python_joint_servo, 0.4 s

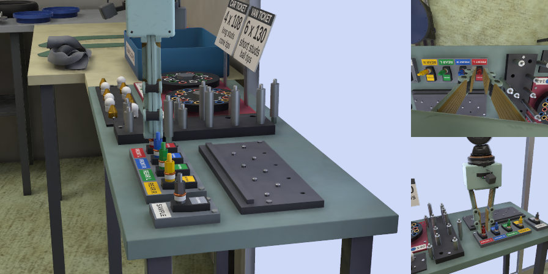R joints 28 42 92 0 46 70, 769 -390 870, 0 0 -100, 99 -14 0, 23. Torso joints 18. Camera -410 -229 1208, 93 -20 -29, -21 -98 0
arm.servo_j([0.487, 0.727, 1.608, 0.003, 0.806, 1.226])
arm.gripper.move(0.023)
torso.move(0.018)

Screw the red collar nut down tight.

arm.servo_j([0.487, 0.727, 1.607, 0.003, 0.808, 0.569])
